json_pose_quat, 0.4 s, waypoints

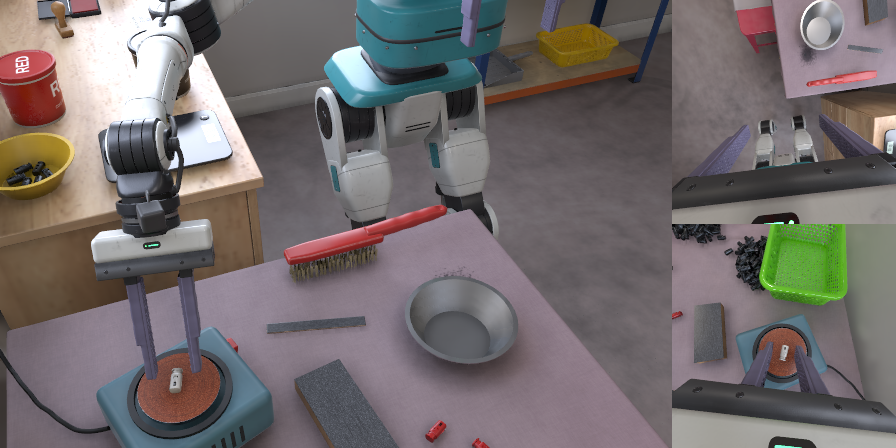R 622 -631 128, 49 -9 -87, -18 -98 0, 40. L 369 -50 344, 0 0 -100, 0 -100 0, 128. Camera 1120 -616 764, -69 27 -67, 36 93 0
{"right": {"position": [0.622, -0.631, 0.128], "rotation": [0.023, 0.962, -0.086, 0.258], "gripper": 0.040}, "left": {"position": [0.369, -0.050, 0.344], "rotation": [0.000, 1.000, 0.001, 0.000], "gripper": 0.128}}

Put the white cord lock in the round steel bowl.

{"right": {"position": [0.625, -0.633, 0.116], "rotation": [0.029, 0.959, -0.115, 0.258], "gripper": 0.026}}
